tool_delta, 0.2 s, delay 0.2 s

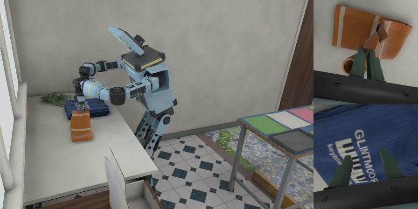R -561 825 2010, 0 100 0, 91 0 41, 50. L -493 797 1628, 0 100 0, 38 0 -93, 6. Base. Camera 1769, 2 40 91, 100 -6 0

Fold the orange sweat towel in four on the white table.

R500500500 L500493497500500500499 B500500500
